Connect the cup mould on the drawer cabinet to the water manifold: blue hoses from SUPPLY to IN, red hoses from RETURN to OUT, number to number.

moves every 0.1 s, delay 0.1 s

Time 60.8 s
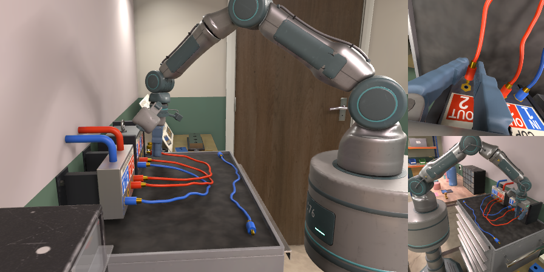C515 R459585513492600496508497400017e535468479

R498498499
R496498498
R495498498500500499500
R494498498
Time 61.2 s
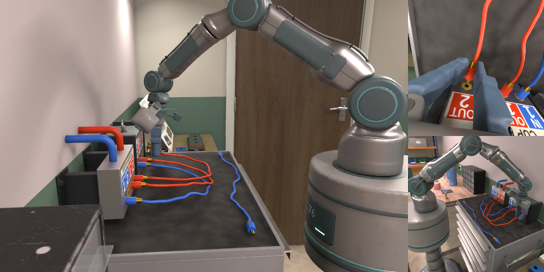C515 R457584513492600496508497400017e534469479

R493499498
R493499498
R493498498
hold
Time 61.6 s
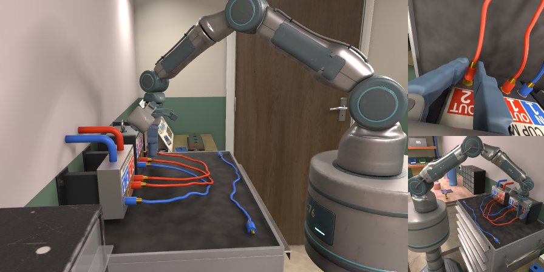C515 R455584513493600496507496400017e532471478

R496499499
hold
hold
R498499499
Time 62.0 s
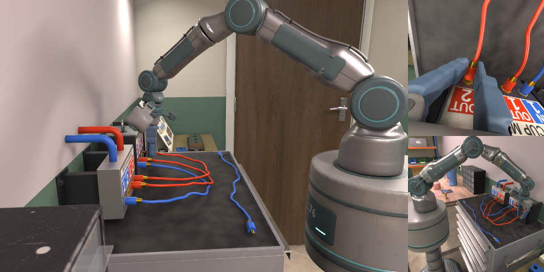C515 R454584513493600496507496400017e532472478

R500500499
R501500499
R502500499
hold
hold
